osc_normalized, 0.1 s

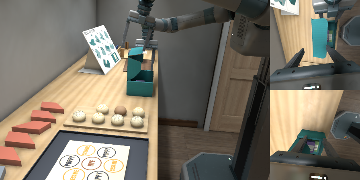R 583 -110 92, 1 22 -98, -100 2 0, 71. L 648 32 248, 22 -1 -98, -97 -9 -22, 100. Base. Camera 581 1232 489, 4 -93 -37, -100 -6 5

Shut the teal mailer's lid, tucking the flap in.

[0.000, 0.000, 0.000, 0.000, 0.000, 0.000, -0.11, -0.001, -0.008, -0.066, 0.006, 0.071, -0.032, -0.56, 0.000, 0.000, 0.000]
